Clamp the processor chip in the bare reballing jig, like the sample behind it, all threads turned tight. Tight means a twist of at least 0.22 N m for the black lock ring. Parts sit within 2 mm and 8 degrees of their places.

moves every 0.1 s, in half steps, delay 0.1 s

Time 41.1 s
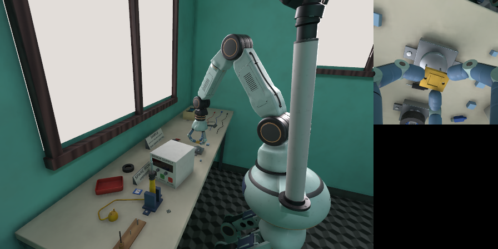C521 R522625500500600500448500414033t500476632i522512632m479511632e551489460

R498524501
R500512500
hold
Rm507500497
hold
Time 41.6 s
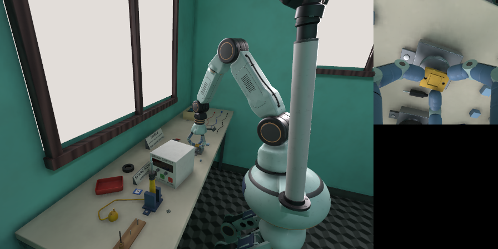C521 R521629500500600500449500414033t500476632i522512632m479511632e549492463

hold
R500502500i493495496
R500504500
R498506501
R498508501
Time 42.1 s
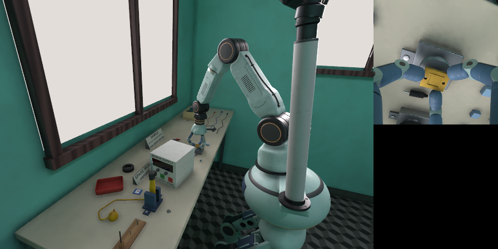C521 R521630500500600500449500414033t500476632i522512633m479512632e548493463

R500508500
R500510500
R500510500
R500508500
hold
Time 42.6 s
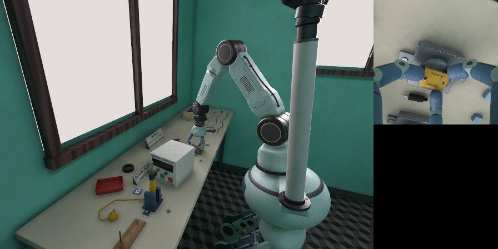C521 R521632500500600500449500414033t500476632i522512633m480512632e547494464

hold
hold
Rt500501499i496498498m503499499
Rt500500499i499500500m501500500
Rt500498500i502501500m498501500
Rt500496500i504502500m496502500
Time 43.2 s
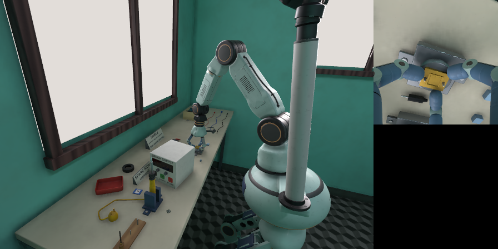C521 R521633500500600500449500414033t500475632i522512633m479512632e547494464

Rt500495501m496502500
Ri502502500m497502500
hold
Rm499501501
R500496500
R500488500
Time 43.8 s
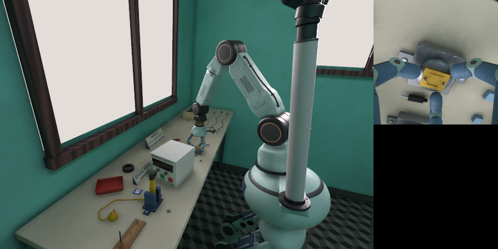C521 R521633500500600500449500414043t500470633i526514633m475515632e547494464

R500480500m499500500
R500474500
R496460493t500506500i495498500m504497500
R491438482
R484422461t500505500i495498500m505497500
